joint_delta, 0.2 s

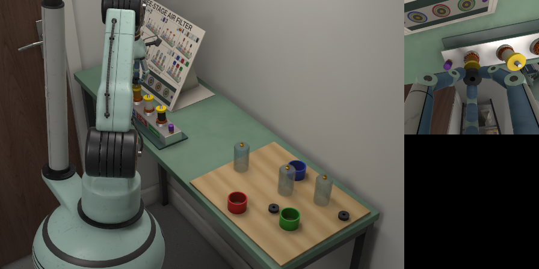R joints -58 38 79 -8 60 -167, 300 492 983, 0 -2 -100, -65 -76 2, 23, tips 0 -19 146, 18 10 147, -16 10 146. Torso joints 283. Base. Camera -465 -1045 1991, 45 67 -59, 83 -56 -1

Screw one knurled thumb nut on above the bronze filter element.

R501504503499492500485t500511495i483491492m515493492 B500500500
